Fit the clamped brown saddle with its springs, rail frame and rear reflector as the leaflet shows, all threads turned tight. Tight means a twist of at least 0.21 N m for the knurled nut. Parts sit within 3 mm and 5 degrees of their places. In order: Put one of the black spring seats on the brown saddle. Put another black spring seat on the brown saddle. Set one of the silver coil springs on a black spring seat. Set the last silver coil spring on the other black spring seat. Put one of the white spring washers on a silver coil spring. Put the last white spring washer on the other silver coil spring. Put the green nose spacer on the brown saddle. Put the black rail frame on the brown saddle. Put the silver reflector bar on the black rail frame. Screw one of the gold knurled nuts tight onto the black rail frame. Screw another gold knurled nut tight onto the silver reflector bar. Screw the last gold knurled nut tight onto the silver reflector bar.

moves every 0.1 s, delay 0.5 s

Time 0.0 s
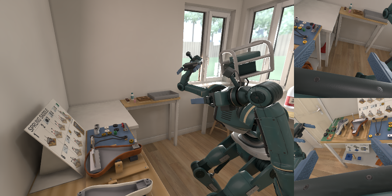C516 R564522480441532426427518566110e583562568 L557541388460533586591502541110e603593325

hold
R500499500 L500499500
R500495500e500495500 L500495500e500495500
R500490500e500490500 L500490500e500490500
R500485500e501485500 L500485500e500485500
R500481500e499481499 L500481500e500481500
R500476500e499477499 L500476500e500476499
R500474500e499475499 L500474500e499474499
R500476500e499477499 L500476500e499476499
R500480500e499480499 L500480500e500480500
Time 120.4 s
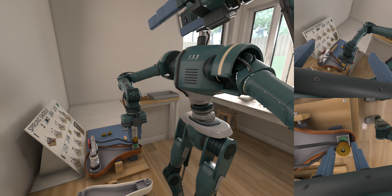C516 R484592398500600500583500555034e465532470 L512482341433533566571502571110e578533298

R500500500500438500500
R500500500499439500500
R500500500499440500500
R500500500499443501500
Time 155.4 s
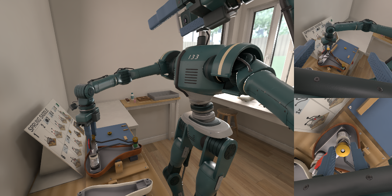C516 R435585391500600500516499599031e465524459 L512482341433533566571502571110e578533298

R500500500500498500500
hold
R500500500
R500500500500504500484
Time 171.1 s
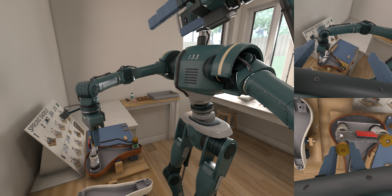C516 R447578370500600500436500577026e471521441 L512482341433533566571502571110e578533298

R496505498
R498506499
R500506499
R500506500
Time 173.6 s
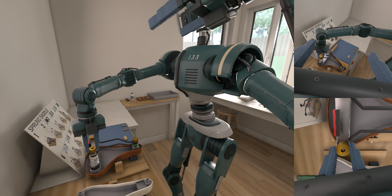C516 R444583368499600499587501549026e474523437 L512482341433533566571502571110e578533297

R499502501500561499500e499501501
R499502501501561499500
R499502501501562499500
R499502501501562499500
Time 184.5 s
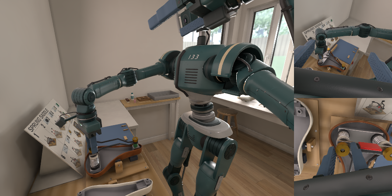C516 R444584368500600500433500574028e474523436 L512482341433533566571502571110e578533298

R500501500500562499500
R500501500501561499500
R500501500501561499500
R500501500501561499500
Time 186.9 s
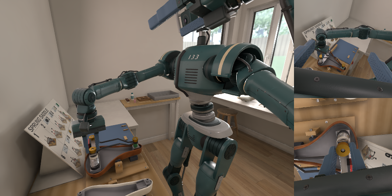C516 R444584367500600499409500460027e475527436 L512482341433533566571502571110e578533297

R500500500500448500500
R500499500499442500500
R500499500499439500500
R500499500499439500500e499496501
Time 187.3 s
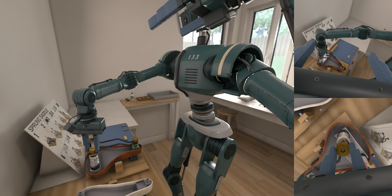C516 R444584367500600500400500504028e475527436 L512482341433533566571502571110e578533297

R500500500500439501500
R500500500499439501500
R500501500499439500500
R500500500500439500500e500495500
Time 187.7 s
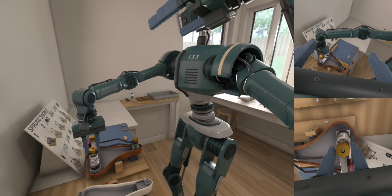C516 R444585367500600500419500441032e475527436 L512482341433533566571502571110e578533297

R500500500500439501500
R500499499499439501500
R500500500499439500500
R500500500500440500500
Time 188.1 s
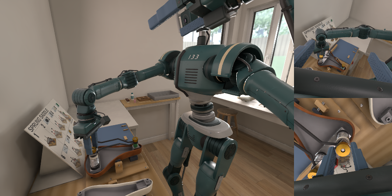C516 R444584367500600500493500400032e475526436 L512482341433533566571502571110e578533297

R500500500500439501500e499495499
R500500499499439501500
R500500500499439500500
R500500501499439500500
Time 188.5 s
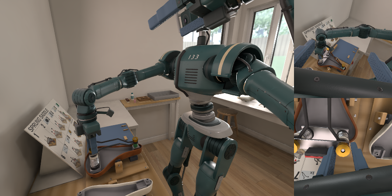C516 R444584367500600500572500431032e475525436 L512482341433533566571502571110e578533297

R500500500500439501500
R500500500500438501500
R500500500500439500500e501496499
R500500500499439500500
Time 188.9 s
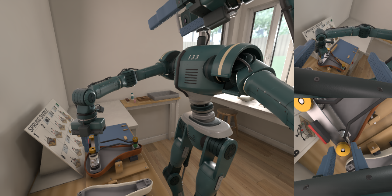C516 R444584367500600500600500510032e475524436 L512482341433533566571502571110e578533297

R500500500499439501500
R500500500499439501500
R500500500499443500500
R499500500499451500500e499496499
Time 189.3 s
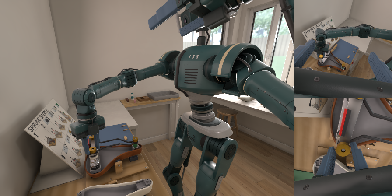C516 R444584367500600500556500583032e475524436 L512482341433533566571502571110e578533297

R500500500500470500500
R500499500500488501500
hold
hold
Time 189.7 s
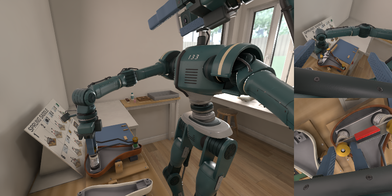C516 R445584367500600500473500596032e474523436 L512482341433533566571502571110e578533297

R499500500500520500483
R499500500500541499500
R499501500500554499500
R500501500501558499500
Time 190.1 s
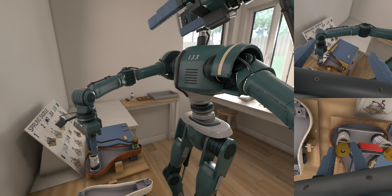C516 R445584367500600500432500574032e474522436 L512482341433533566571502571110e578533297

R500501500501560499500
R500501500501560499500e500498498
R500501500501561500500
R499501500501561500500
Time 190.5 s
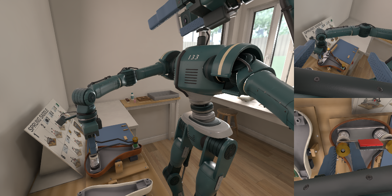C516 R444584367500600500455500589027e474522436 L512482341433533566571502571110e578533297

R499501500501560499500
R499501499501560499500
R499501499501561499500
R499501499500561499500
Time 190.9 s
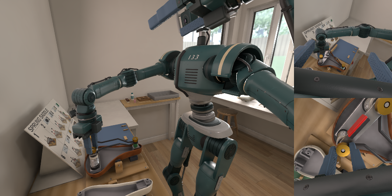C516 R444584368500600500536500593027e474523436 L512482341433533566571502571110e578533297

R499501499500561499500e500500501
R499501499500561499500
R499501499500560499500
R499501499500561500500
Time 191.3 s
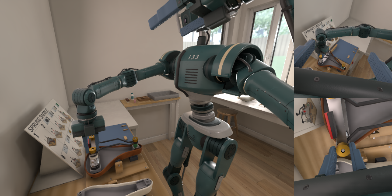C516 R444584368500600500594500533027e475524436 L513482341433533566571502571110e578533297

R499501500500561500500e499501500
R499501500500561500500
R499501500501560499500
R499501500501560499500
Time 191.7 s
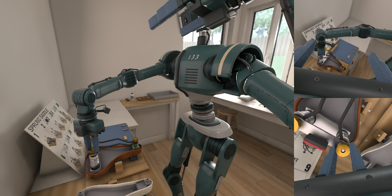C516 R445584368500600500586500450026e475524436 L513482341433533566571503571110e578533297

R499501500501557500500
R499501500501550500500e500500500
R499501500501531500500
R499501500500512500510
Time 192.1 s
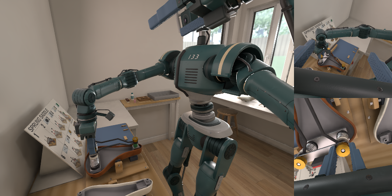C516 R445584367500600500517500402026e475525436 L512482341433533566571502571110e578533298

R499501501500502500505
hold
R500500500
hold
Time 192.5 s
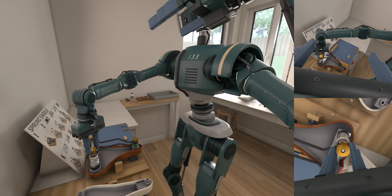C516 R445584367500600500449500414026e475526436 L512482341433533566571502571110e578533298

hold
hold
R500500500500479500500
R500500500500458500500
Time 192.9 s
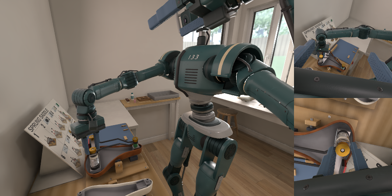C516 R444585368500600500433500426031e475526436 L512482341433533566571502571110e578533297

R500500500499445500500
R500500500499441501500
R500500500499439501500e498496501
R500500500500438501500
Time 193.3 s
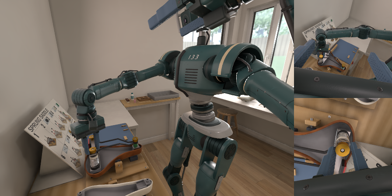C516 R444585367500600500435500424031e475526436 L512482341433533566571502571110e578533297

R500499500500438500500
R500500499499438500500
R500500499499437500500
R500500500499438501500e498495501
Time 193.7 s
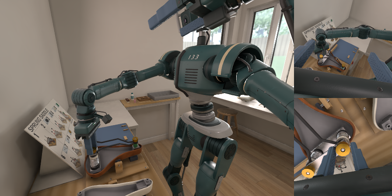C516 R444585367500600500497500400031e475526436 L512482341433533566571502571110e578533297

R500500500499438501500
R499499501499438501500
R500500500500438500500
R500500500500438501500
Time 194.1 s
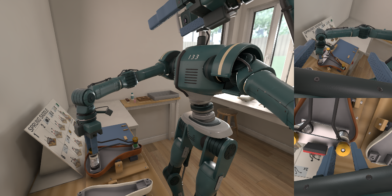C516 R444585367500600500582500443031e475525436 L512482341433533566571502571110e578533297

R501501500499437501500
R500501500499437501500e498496501
R500500500500438500500
R499499500500439501500
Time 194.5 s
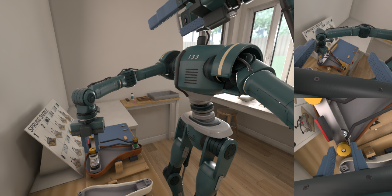C516 R444585367500600499596500528031e475524436 L512482341433533566571502571110e578533297

R500499500499442501500
R500500500499449500500
R500500500500468500500
R500500500500488500484
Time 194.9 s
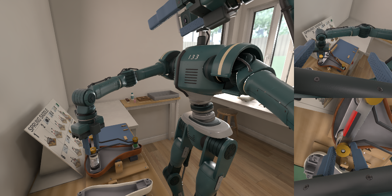C516 R444585368500600500538500592031e474523436 L512482341433533566571502571110e578533297

hold
R500500500
hold
R500500500500503500500
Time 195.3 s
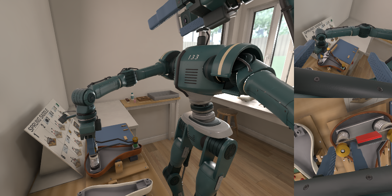C516 R444585368500600500463500593031e474523436 L512482341433533566571502571110e578533297

R500500500500519500500
R500500500500538500500
R500500500501551500500e501499500
R500500500501556499500
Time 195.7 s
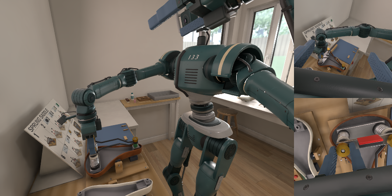C516 R444585367500600500459500591026e475523436 L512482341433533566571502571110e578533297

R500500500501558499500
R500500500501558499500
R500500499501558499500e501498499
R500500499501559499500
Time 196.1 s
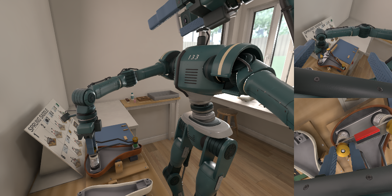C516 R444585367500600500494500600026e475524436 L512482341433533566571502571110e578533297

R500500499501559499500
R499500499501559499500
R499500499500559499500
R499501499500559499500
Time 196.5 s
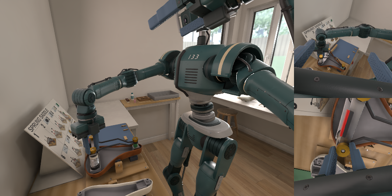C516 R444585368500600500569500573026e475524436 L512482341433533566571502571110e578533298

R499501499500559499500e500499499
R499501499500559499500
R499501499500558499500
R498501499500559499500
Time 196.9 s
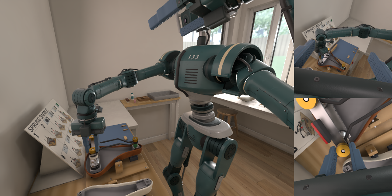C516 R444585368500600500600500497026e475524436 L512482341433533566571502571110e578533297

R498501499501559499500
R498501500501559500500
R498501500501559500500e500500501
R498501500501557500500
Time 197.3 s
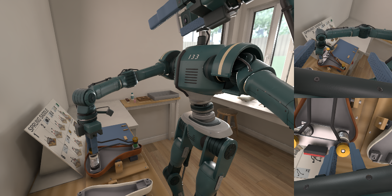C516 R445585368500600500565500424026e475524436 L513482341433533566571502571110e578533298

R498501500501545500500
R498501500501531500500
R498501501500516500500
hold
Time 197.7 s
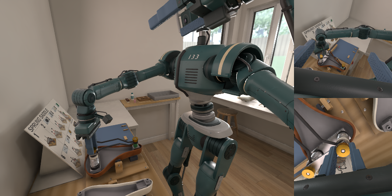C516 R445585367500600500487500401026e476526436 L512482341433533566571502571110e578533297

hold
hold
R499501500501501501510
R499501501501501501505
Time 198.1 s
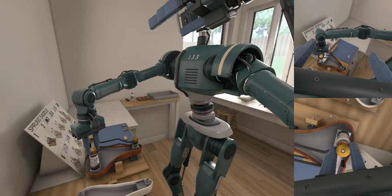C516 R445585367500600500436500423026e476526436 L512482341433533566571502571110e578533297

hold
R499500500
R500497499
R500492499
R499484500498500501500
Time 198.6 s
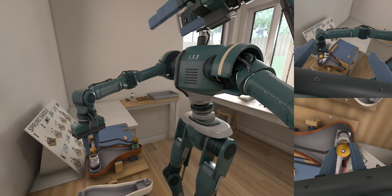C516 R445585367500600500435500424026e475526436 L512482341433533566571502571110e578533297

R497475502496500505500
R495470505493500509500e482490530
R492469508491500512500
R490472512489500514539
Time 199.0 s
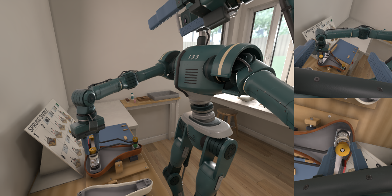C516 R444585367500600500434500425031e476526436 L512482341433533566571502571110e578533297

R489474513488500514500
R490476514488500514500
R490478515489501515500
R489480516489501515500
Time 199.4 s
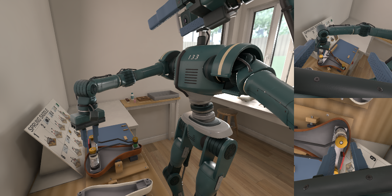C516 R443576368493600495434491425031e471523442 L512482341433533566571502571110e578533297

R489481517489500515500
R489482517489500515500e498499537
R489483517489500514500
R490484516490500513500
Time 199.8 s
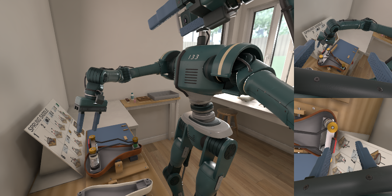C516 R439565373474594478439466429055e464522459 L512482341433532566571502571110e578533297

R492487513492500511500
R495491510494500508500
R496493508495500506500
R497495505497500504500
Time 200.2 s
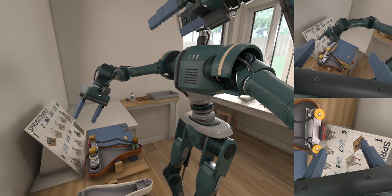C516 R435557380455581463448442437070e462522475 L512482341433532566571502571110e578533297

R498498502498500502500
hold
hold
hold
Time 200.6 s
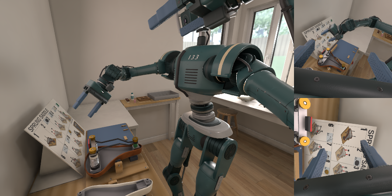C516 R431551386443568453458428445070e463523486 L512482341433533566571502571110e578533297

hold
hold
hold
hold
